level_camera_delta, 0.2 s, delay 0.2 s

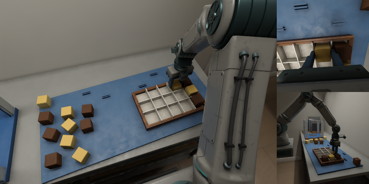R 193 626 488, 1 100 0, 94 0 35, 47. Base. Camera 696, 1 82 57, 100 -1 0

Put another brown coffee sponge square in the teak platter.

R506436512500501500507 B500500500
